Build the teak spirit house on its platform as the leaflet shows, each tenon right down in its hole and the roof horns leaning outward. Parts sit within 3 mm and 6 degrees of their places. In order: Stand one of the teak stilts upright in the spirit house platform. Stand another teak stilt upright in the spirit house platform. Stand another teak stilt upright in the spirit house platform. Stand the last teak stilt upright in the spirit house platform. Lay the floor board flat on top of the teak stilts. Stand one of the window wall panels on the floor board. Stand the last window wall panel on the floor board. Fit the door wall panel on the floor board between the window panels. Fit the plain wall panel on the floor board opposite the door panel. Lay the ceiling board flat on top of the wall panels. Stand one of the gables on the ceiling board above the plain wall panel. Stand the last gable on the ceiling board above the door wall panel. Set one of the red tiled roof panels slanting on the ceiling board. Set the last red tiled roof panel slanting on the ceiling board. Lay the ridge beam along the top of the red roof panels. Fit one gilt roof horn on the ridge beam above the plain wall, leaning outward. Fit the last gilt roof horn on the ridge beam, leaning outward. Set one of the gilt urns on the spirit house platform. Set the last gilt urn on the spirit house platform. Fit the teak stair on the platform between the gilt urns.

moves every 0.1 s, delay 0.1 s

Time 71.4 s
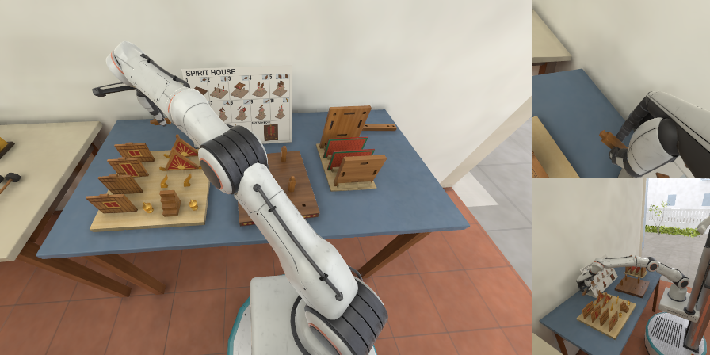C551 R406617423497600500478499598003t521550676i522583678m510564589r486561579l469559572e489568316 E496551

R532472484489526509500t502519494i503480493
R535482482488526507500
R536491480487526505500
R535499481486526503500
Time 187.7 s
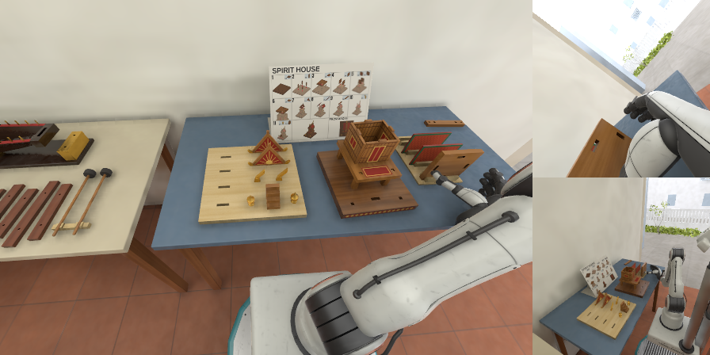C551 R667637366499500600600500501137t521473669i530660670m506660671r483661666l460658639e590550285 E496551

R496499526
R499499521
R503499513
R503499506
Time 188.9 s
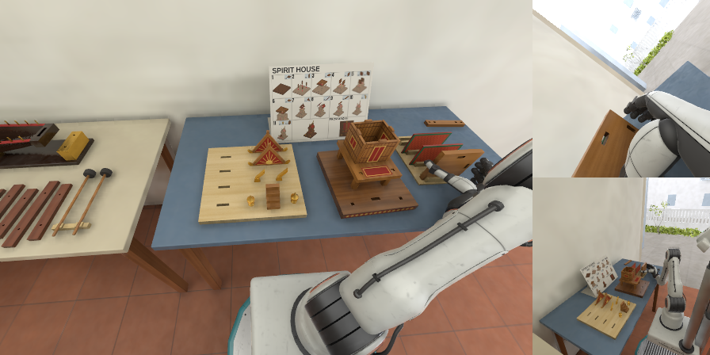C551 R667637376500500600600500500137t521473669i530660670m506660671r483661666l460658639e589551290 E496551

hold
hold
Ri501496502m500496503r499497503
Ri501491503m499490502r498491503
Ri503491503m499490502r496490503
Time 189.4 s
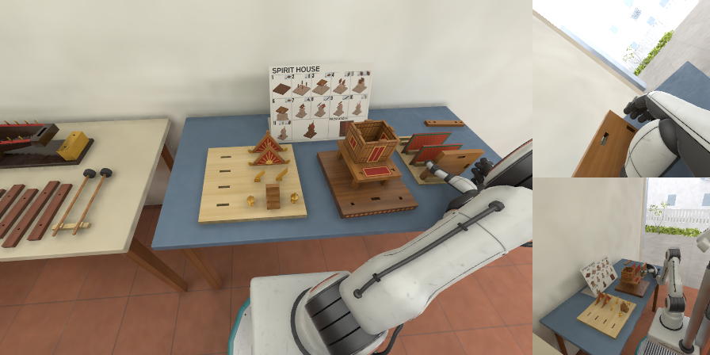C551 R667637376500500600600500500137t521473669i531653672m505653673r481654668l460658639e589552290 E496551

Ri503490503m499490502r496490503
Ri502490503m499492502r498490502
Ri500490503m500492502r499490502
Ri499490502m500492501r500490502
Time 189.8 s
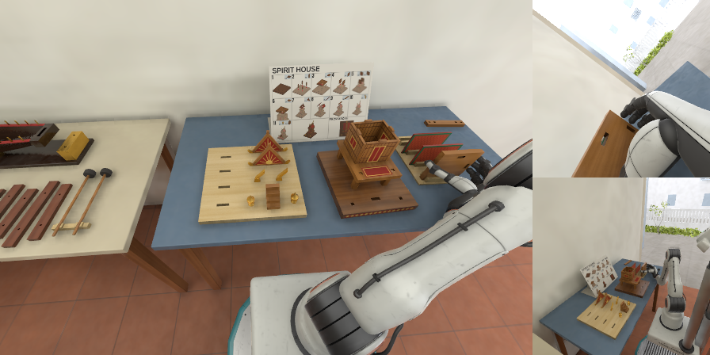C551 R667637376500500600600500500137t521473669i533642676m504644676r479643671l459657639e589552290 E496551

Ri499490502m500492501r500490501
Ri499490501m500493501r501490501
Ri499490501m500494501r501490501
Ri499490501m500494501r501491500
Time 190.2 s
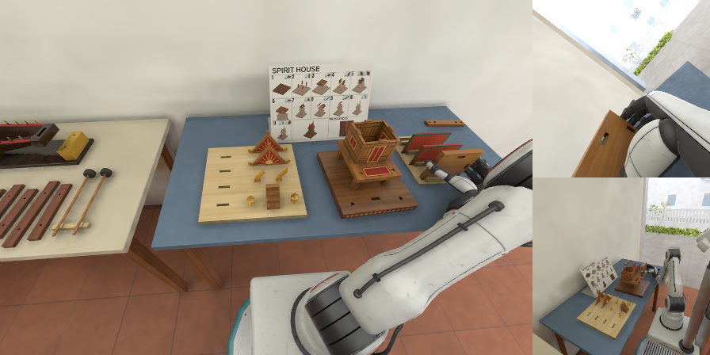C551 R667637376500500600600500500137t521473669i532630678m504634677r480631672l459657639e589552290 E496551

Ri500490500m500494501r500491500
Ri500490500m500494501r500491500
Ri500490500m500494501r500491500
Ri500491500m500494501r499491500
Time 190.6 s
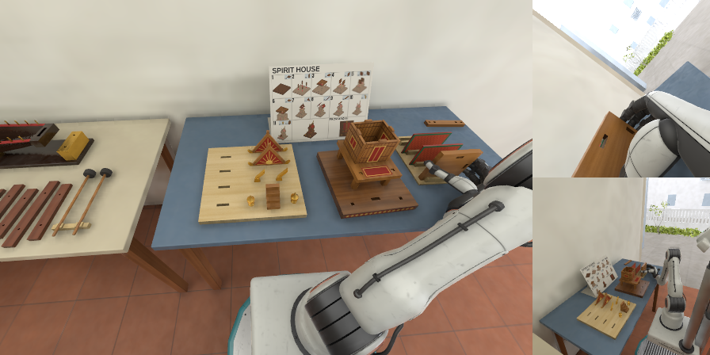C551 R667637376500500600600500500134t521470667i532623678m505626678r480624672l459657639e589552290 E496551

Rm500493501r499491500
Rt500504501m500493500
Rm501492500
hold
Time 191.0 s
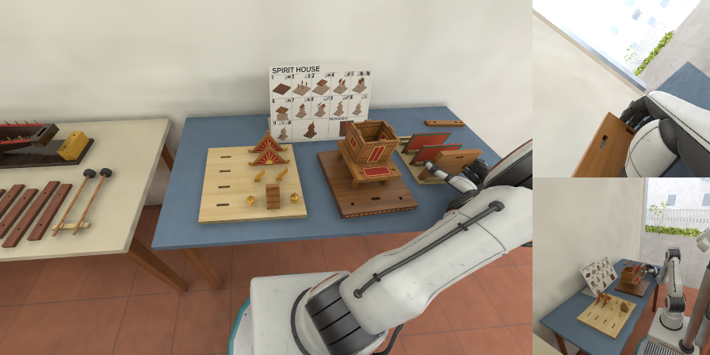C551 R667637376500500600600499500132t523469667i532622678m505622679r479621673l459657639e590552290 E496551

R499498499
R499494499
R499488499
R499482500
R499481500500500500500
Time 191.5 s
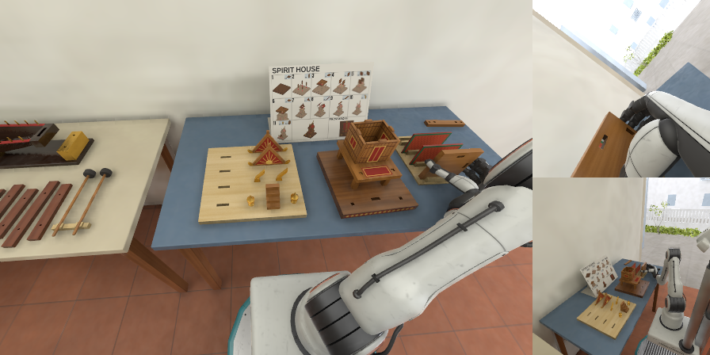C551 R667633376500500600600500500132t523469667i532622678m505622679r479621673l459657639e587549288 E496551

R499481500
R499484499
R499490499
hold
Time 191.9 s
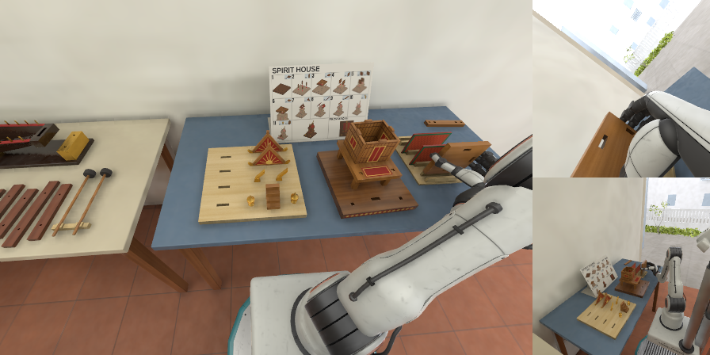C551 R667627376500500600600500500132t523469667i532622678m505622679r479621673l459657639e583546286 E496551

R499498500
hold
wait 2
R499487499502497500500
R497473496503492501500
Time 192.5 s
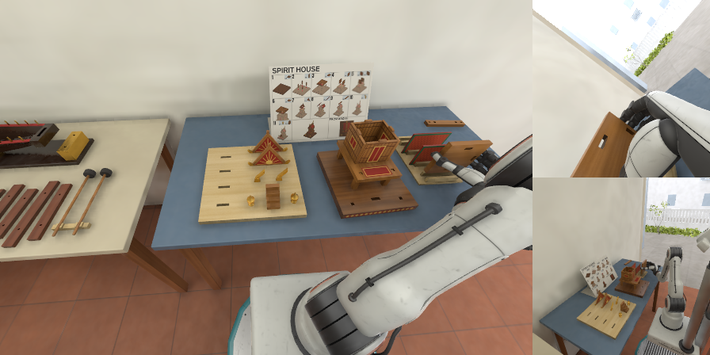C551 R667625376498498600600500502132t523469667i532622678m505622679r479621673l459657639e583546286 E496551

R491460489503487502500
R483455481502484504500
R475456474499481507500
R469460469494479508500
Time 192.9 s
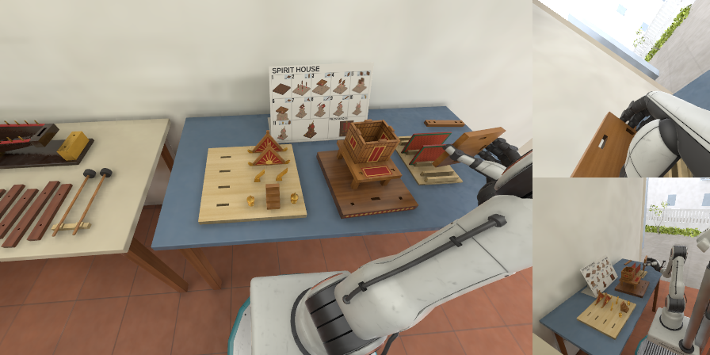C551 R659607369476495597597506524132t523469667i532622678m505622679r479621673l459657639e574539276 E496551

R466466468488480508500
R464470471484481508500
R462471479479482505500
R461471488475483502500
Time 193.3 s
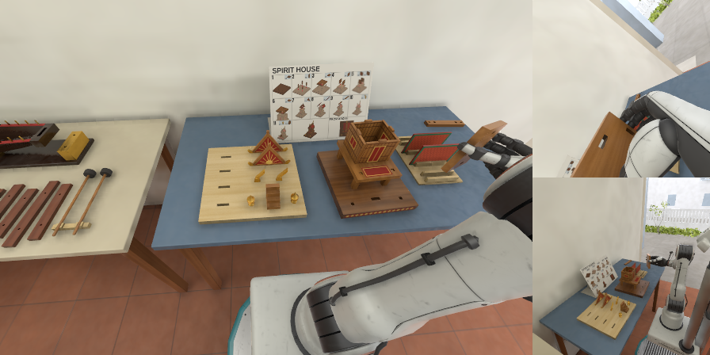C551 R640593356448515584584529546132t523469667i532622678m505622679r479621673l459657639e557532267 E496551

R462471500473485499500
R464473509473486496500
R465473518472487493500
R467475523472490491500
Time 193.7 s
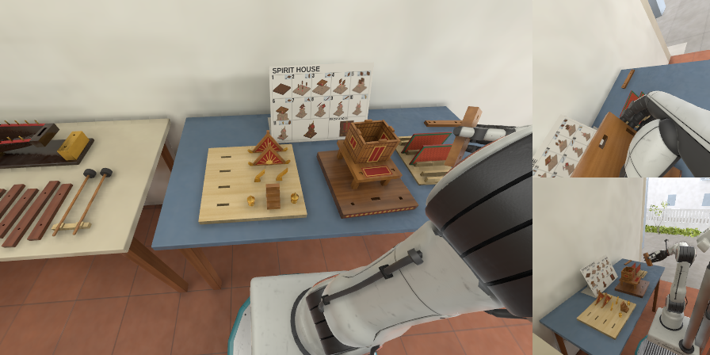C551 R624584359437549561578544545132t523469667i532622678m505622679r479621673l459657639e543530265 E496551

R467476529473493488500
R467478532476495486500
R467479534479497484500
R468482534482499483500
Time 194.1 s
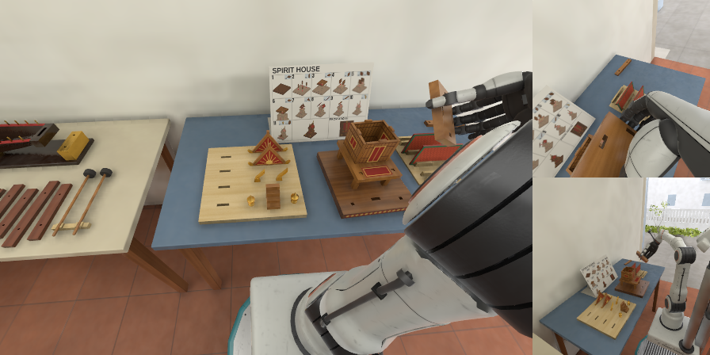C551 R611577372449579535585541533132t524469667i532622678m505622679r479621673l459657639e540530265 E496551

R468486534486501483500
R467492535489502482500
R467500534490502481500
R471519529488504480500
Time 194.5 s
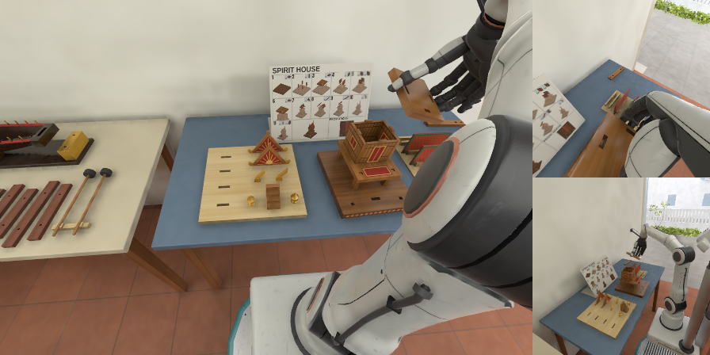C551 R599576386476595520595520522132t524469667i532622678m505622679r479621673l459657639e540530268 E496551

R477539523487506479500
R486548513489505481500
R493546505490503484500
R498538500492502489500
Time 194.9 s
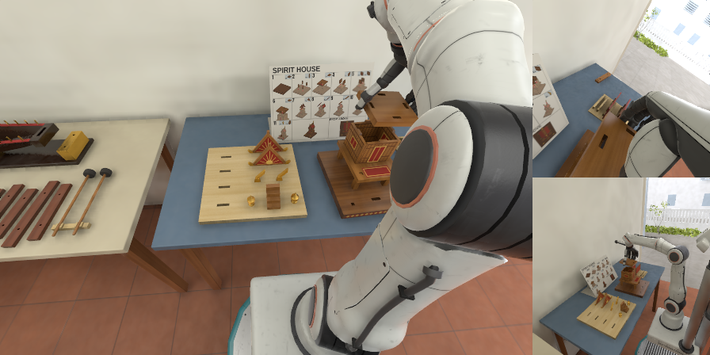C551 R595594391502600506599497514132t524469667i532622678m505621679r479621673l459657639e541531276 E496551

R499528500494500494500
R500515499
hold
hold
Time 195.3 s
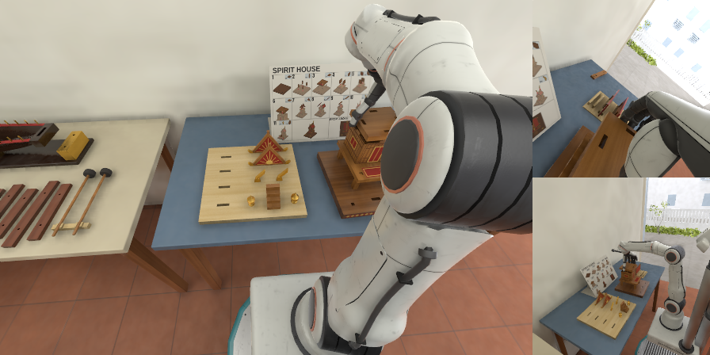C551 R595602390507600500599493514132t524469667i532622678m505621679r479621673l459657639e540531279 E496551

R500498499
hold
hold
R501499499
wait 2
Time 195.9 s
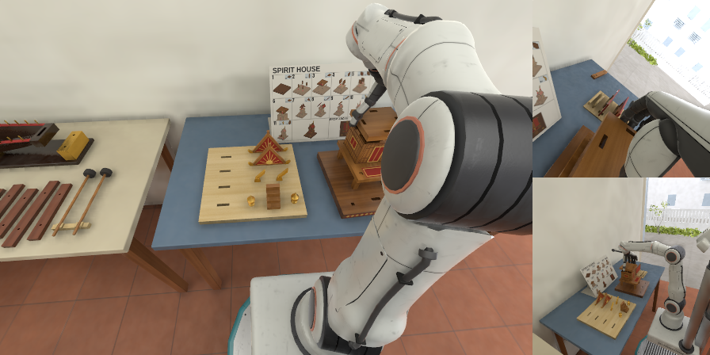C551 R595602391507600501599493514132t524469667i532622678m505621679r479621673l459657639e541531279 E496551

R500499499
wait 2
R500500499
R499502499499500499500
R499504499
R499504499
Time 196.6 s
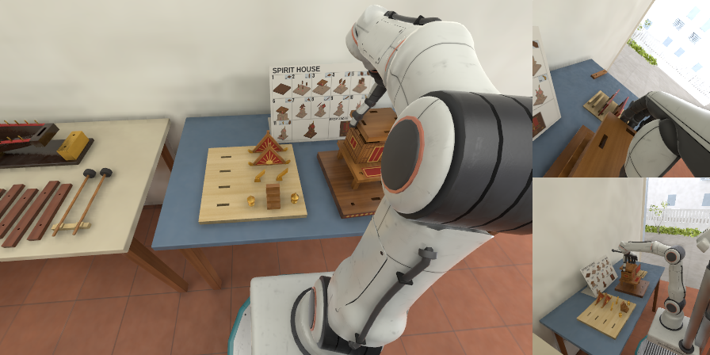C551 R595603390508600500599492514132t524469667i532622678m505621679r479621673l459657639e541531279 E496551

R499505498
R499505498
R499504499
R500504500
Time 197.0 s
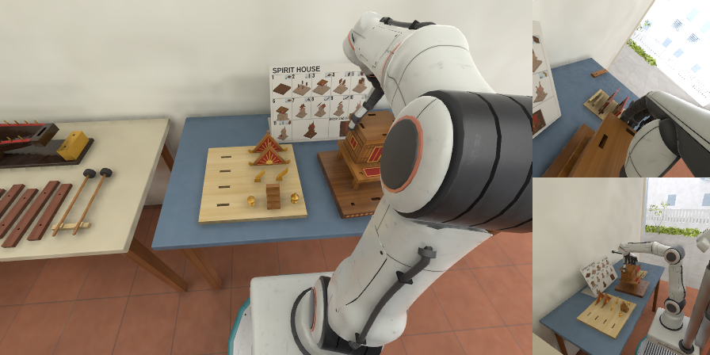C551 R595605390508600500599492514132t524469667i532622678m505621679r479621673l459657639e540531279 E496551

R500504500
R501504499
R501504499
R500505499
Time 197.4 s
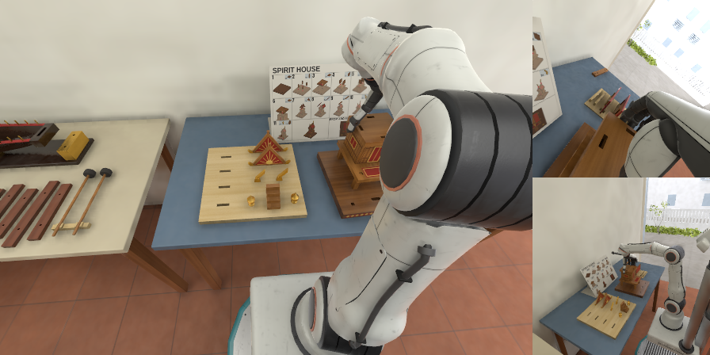C551 R595607390508600500599492514132t524469667i532622678m505621679r479621673l459657639e541531279 E496551

R500499499
hold
hold
hold
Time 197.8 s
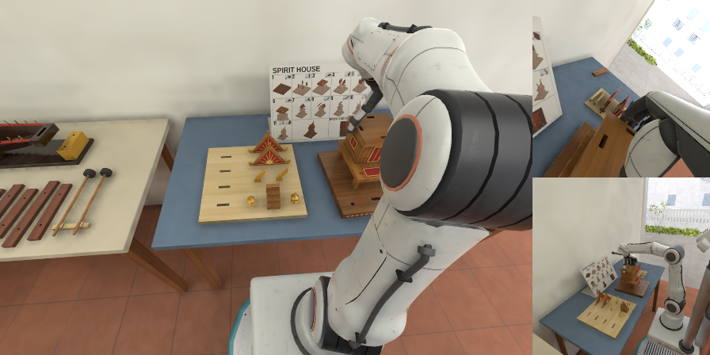C551 R595607390508600500599492514132t524469667i532622678m505622680r479621673l459657639e541531280 E496551

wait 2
R500500499t498503501i500496500m500496500r500496500
R500501499t500501500i500499500m500499500r500499500l501500500
Rt499499500i500501500m500501500r500501500l500501499
R501499499t499498499i500501500m500501500r500501500l500502499
Rt499497498i500502500m500502500r500502500l500503498
Rt500498498i500502500m500502500r500502500l500504497
Rt503494495i500509500m500509499r500509500l501505496
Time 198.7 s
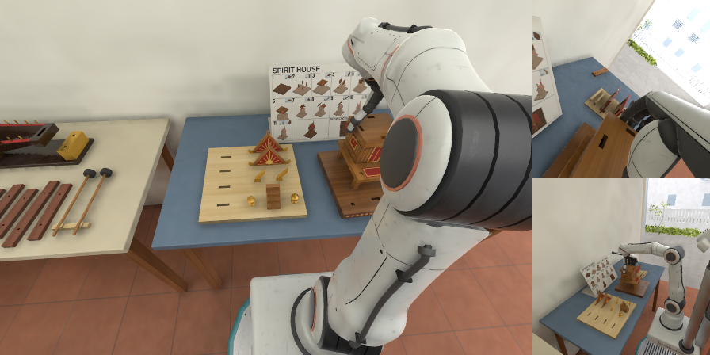C551 R595607390508600500599492514137t525465665i532625678m505624680r480624673l458660637e541531279 E496551

Rt497490492i499519500m500519499r501512500l500509491
Rt494487485i498521497m501528496r501520499l499513487
R500498500t494485484i498526490m501525492r501528492l497516483
R499491499t502491491i499522488m500528484r501529488
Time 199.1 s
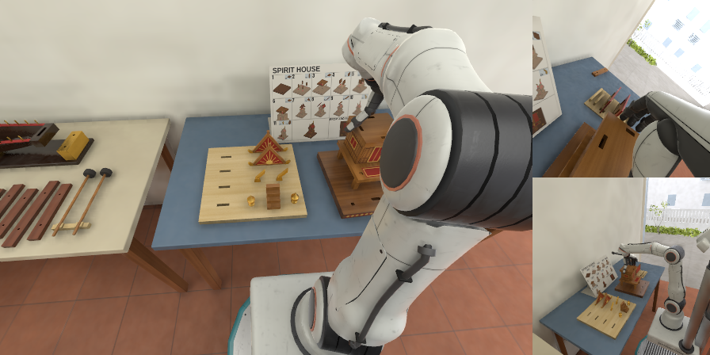C551 R595607390508600500599492514137t517453653i530650674m506653675r481647671l458672625e541531280 E496551

R499482499500499500500t504494496i500529481m500525482r502525485l498508490
R498472499i500518487
R496468500500497500500i500510492r501510492
R481474503500490501500r500507495
